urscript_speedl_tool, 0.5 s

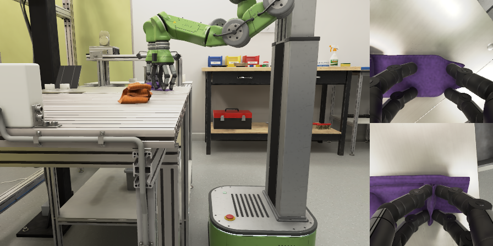R -143 63 1378, 1 100 0, 24 -1 97, 0, tips 20 -4 148, 18 12 148, -18 7 149, -18 -9 148. L -89 74 1187, 1 100 -1, 65 -1 -76, 36, tips 18 26 146, 18 -26 147, -18 -26 146, -18 26 146. Base. Camera 891, 0 19 98, 100 1 0

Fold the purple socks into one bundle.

speedl(in_tool([0.000, 0.000, 0.000, 0.00, 0.00, 0.00]), a=5) # right
rq_move(255) # right
set_thumb([0.000, 0.000, 0.000]) # right
set_index([0.000, 0.000, 0.000]) # right
set_middle([0.000, 0.000, 0.000]) # right
set_ring([0.000, 0.000, 0.000]) # right
speedl(in_tool([0.001, -0.017, 0.002, 0.00, 0.00, 0.00]), a=5) # left
rq_move(220) # left
set_thumb([0.000, -0.015, 0.000]) # left
set_index([0.000, 0.014, 0.000]) # left
set_middle([0.000, 0.015, -0.001]) # left
set_ring([0.000, -0.016, 0.000]) # left
set_base([0.000, 0.000, 0.000])
